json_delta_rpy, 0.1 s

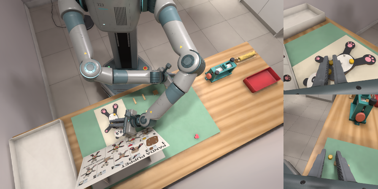R 341 401 32, -41 61 -68, 83 56 0, 30. L 676 7 45, -5 -80 -60, -100 6 0, 12. Base. Camera 893 181 1005, -39 0 -92, -4 100 1

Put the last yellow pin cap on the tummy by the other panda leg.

{"right": {"grip": 0.00}, "left": {"position": {"x": 0.3, "y": -0.2, "z": 0.2}, "grip": 0.18}}
